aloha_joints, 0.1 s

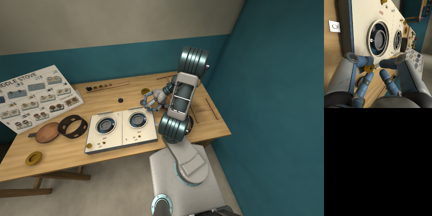R joints -21 54 28 130 -61 44 -48, 462 170 102, -9 80 -59, 66 49 57, 27, tips 0 -28 156, 18 0 153, 0 18 153, -30 0 157. Torso joints 595. Base. Head -11 55. Camera 11 150 707, 56 -11 -82, -18 -98 0
[-0.364, 0.946, 0.484, 2.274, -1.058, 0.773, -0.844, 0.17, 0.000, -0.028, 0.156, 0.018, 0.000, 0.153, 0.000, 0.018, 0.153, -0.030, 0.000, 0.157, 0.595, 0.000, 0.000, 0.000, -0.186, 0.961]

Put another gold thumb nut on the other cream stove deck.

[-0.366, 0.945, 0.496, 2.272, -1.047, 0.767, -0.861, 0.08, 0.000, -0.022, 0.154, 0.018, 0.000, 0.153, 0.000, 0.018, 0.153, -0.019, -0.001, 0.154, 0.595, 0.000, 0.000, 0.000, -0.187, 0.961]
